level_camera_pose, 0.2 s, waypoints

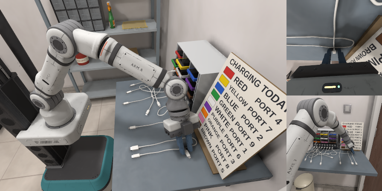R 125 492 267, 18 86 -47, 94 0 35, 21. Camera 508, -3 66 75, 100 5 0
R531623317518586453594500535021

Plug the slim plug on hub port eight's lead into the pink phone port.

R531623317518586453594500535000
